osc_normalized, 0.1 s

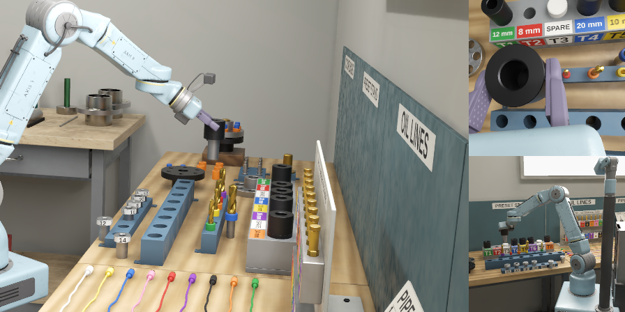R 601 -241 244, 50 -65 -58, -79 -61 1, 53. Base. Camera -975 -1392 563, 81 56 -20, 57 -82 6

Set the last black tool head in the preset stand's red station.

[0.102, -0.100, 0.013, -0.001, 0.002, 0.094, -0.20, 0.000, 0.000, 0.000]
